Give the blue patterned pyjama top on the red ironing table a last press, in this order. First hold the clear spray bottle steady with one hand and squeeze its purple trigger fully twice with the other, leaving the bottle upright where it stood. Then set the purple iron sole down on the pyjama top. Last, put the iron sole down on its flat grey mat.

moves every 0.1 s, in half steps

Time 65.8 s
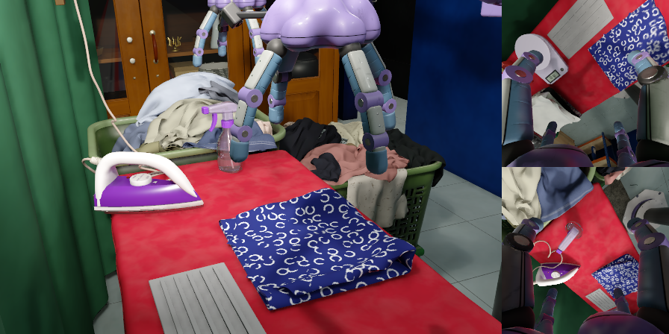C522 R494543545500600500544500410196t500390679i609500679m500609679r391500679 L522546393500600500456500590196t500610679i610500679m500390679r390500679

hold
hold
R501502496497500500500
R500506486493500500500
R502508477486500500500
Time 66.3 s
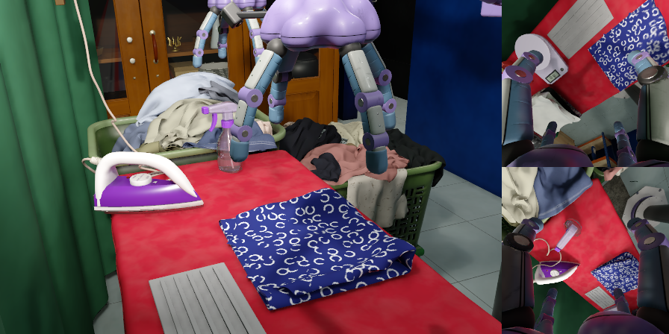C522 R494544543500600497544497410196t500390679i609500679m500609679r391500679 L522546393500600500456500590196t500610679i610500679m500390679r390500679

R500510468481502499500
R502510460474502499500
R500510451470504501500
R499508443464504502500
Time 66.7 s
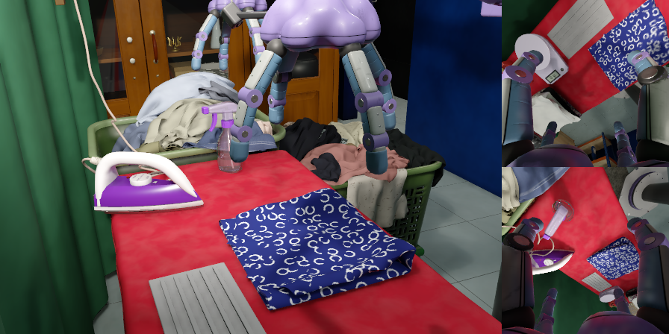C522 R494546535501598481543482411196t500390679i609500679m500609679r391500679 L522546393500600500456500590196t500610679i610500679m500390679r390500679

R495504435460506501500
R492498428456508500500
R487492425452512502500
R483484424449516503500
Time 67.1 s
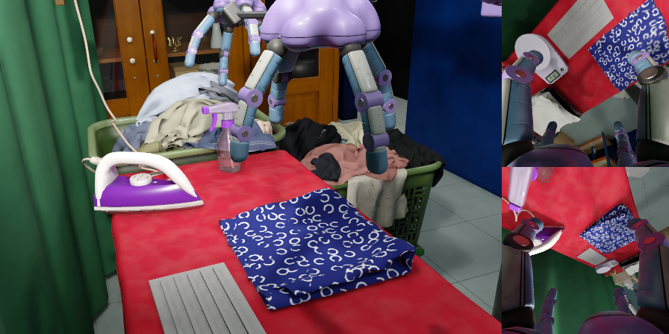C522 R493545519498588452538456418196t500390679i609500679m500609679r391500679 L522546393500600500456500590196t500610679i610500679m500390679r390500679

R477476425446518503500
R469470429443522504500
R460462435443526504500
R453458445444530502500
